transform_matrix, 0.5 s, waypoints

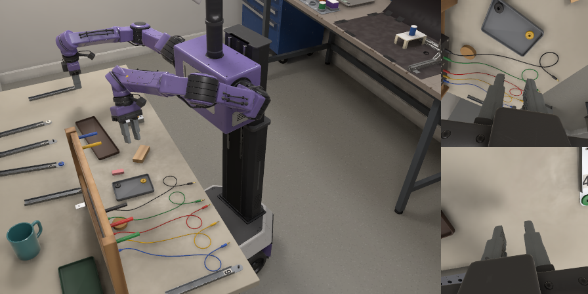R 403 -565 107, 0 -1 -100, -25 -97 1, 28. L 451 44 199, 10 37 -92, -99 -8 -14, 28. Base. Camera 962 1199 1169, -47 -61 -64, -79 62 0
right matrix: 0.967 -0.254 0.001 0.403 -0.254 -0.967 -0.007 -0.565 0.003 0.007 -1.000 0.107; gripper: 0.028
left matrix: 0.124 -0.987 0.102 0.451 -0.925 -0.078 0.371 0.044 -0.358 -0.141 -0.923 0.199; gripper: 0.028
base: 0.000 0.000 0.000

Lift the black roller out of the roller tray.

right matrix: 0.957 -0.291 -0.001 0.432 -0.291 -0.957 0.000 -0.483 -0.001 0.001 -1.000 0.121
left matrix: -0.240 -0.955 0.172 0.533 -0.776 0.296 0.558 0.037 -0.584 0.000 -0.812 0.063
